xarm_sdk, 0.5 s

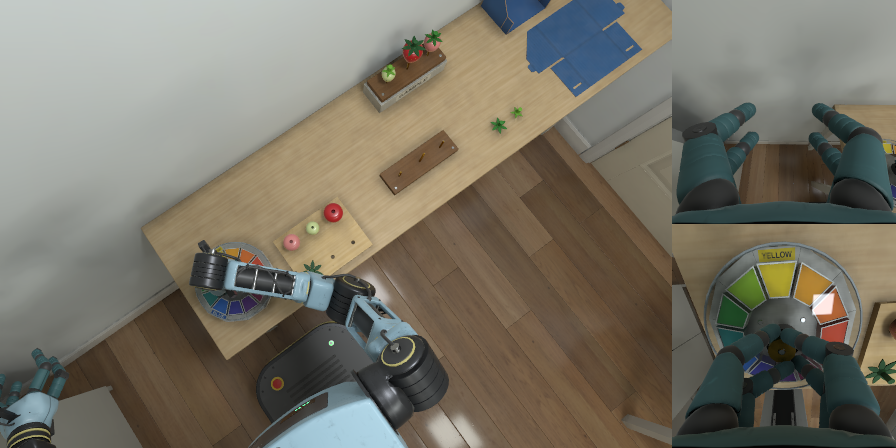R 435 -35 69, 0 0 -100, -6 -100 0, 0, tips 22 -11 132, 19 4 127, -19 16 132, -19 4 122. L 470 329 323, 82 0 -58, 0 -100 0, 58, tips 19 37 131, 19 -37 131, -19 -37 131, -19 37 131. Base. Camera 226 -184 1213, 15 -12 -98, -59 -81 1
right.set_servo_cartesian([435.1, -34.9, 68.9, -179.9, 0.2, -3.3])
right.set_gripper_position(0)
right.move_thumb(21.7, -10.9, 132.2)
right.move_index(18.6, 4.4, 127.1)
right.move_middle(-18.6, 16.1, 132.0)
right.move_ring(-18.6, 3.9, 122.1)
left.set_servo_cartesian([470.1, 329.3, 322.9, -180.0, -54.8, -0.3])
left.set_gripper_position(438)
left.move_thumb(18.6, 36.8, 130.8)
left.move_index(18.6, -37.0, 130.7)
left.move_middle(-18.6, -37.4, 131.0)
left.move_ring(-18.6, 37.3, 130.7)
base.move(0.0, 0.0, 0.0)

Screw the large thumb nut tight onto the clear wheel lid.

right.set_servo_cartesian([436.3, -34.5, 68.2, -180.0, 0.3, -1.8])
right.set_gripper_position(431)
right.move_thumb(18.8, -33.9, 131.1)
right.move_index(18.6, 34.4, 130.3)
right.move_middle(-18.6, 34.0, 132.0)
right.move_ring(-18.6, -59.4, 126.7)
left.set_servo_cartesian([470.9, 329.2, 322.6, -179.9, -54.8, -0.4])
left.set_gripper_position(442)
left.move_thumb(18.6, 36.9, 130.8)
left.move_index(18.6, -36.6, 130.7)
left.move_middle(-18.6, -38.0, 130.3)
left.move_ring(-18.6, 37.9, 130.2)
base.move(0.0, -0.1, 0.0)
